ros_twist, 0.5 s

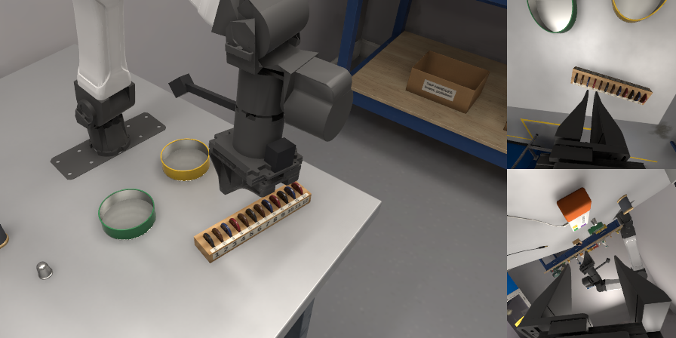R 285 -73 98, -13 94 -33, -94 -1 35, 75. L 346 324 94, 3 -15 -99, 7 99 -15, 11. Camera 677 36 550, -50 51 -70, 70 71 2

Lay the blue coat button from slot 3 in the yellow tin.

right_twist: {linear: {x: 0.000, y: 0.000, z: 0.000}, angular: {x: 0.00, y: 0.00, z: 0.00}}
right_gripper: {position: 0.075}
left_twist: {linear: {x: 0.042, y: -0.027, z: -0.051}, angular: {x: 0.09, y: 0.02, z: -0.14}}
left_gripper: {position: 0.011}
